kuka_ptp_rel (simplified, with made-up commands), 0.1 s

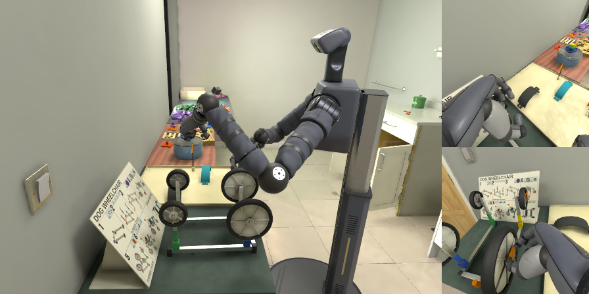R joints 43 5 -78 106 20 -54 88, 360 246 993, -25 67 -70, 93 38 3, 10, tips 16 30 124, 16 63 126, 7 45 63, -10 43 56, -22 42 51. L joints 31 56 3 106 82 -87 27, 510 331 1170, -5 -50 -86, -100 9 0, 19, tips 17 -23 106, 17 -70 108, 6 -44 75, -10 -41 66, -22 -39 60. Torso joints 780. Base. Camera 55 1298 1523, 33 -88 -35, -94 -35 1

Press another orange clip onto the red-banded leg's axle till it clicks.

R: PTP_REL {A1 -0.08, A2 -0.32, A3 -0.03, A4 -0.17, A5 -0.19, A6 -0.12, A7 0.05}
R: GRIP(0.0)
L: GRIP(19.4)
